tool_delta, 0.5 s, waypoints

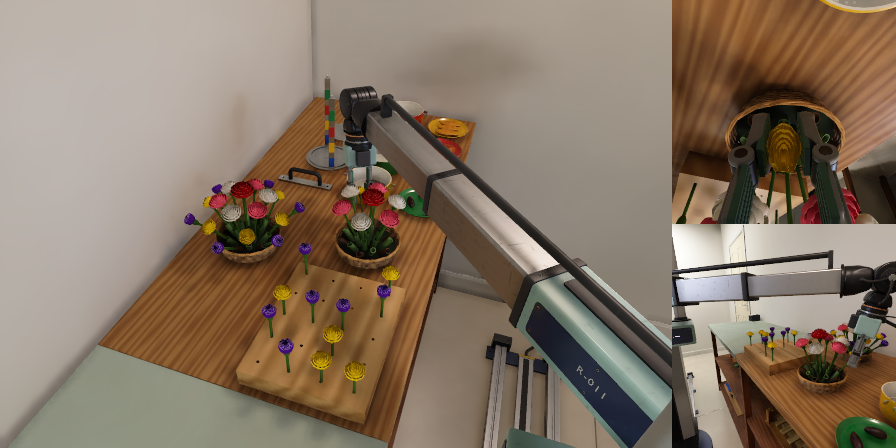R 66 719 982, 5 97 -25, 98 0 18, 22. Camera 773, 1 64 77, 100 -1 0

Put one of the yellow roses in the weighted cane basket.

R500500500500500500522
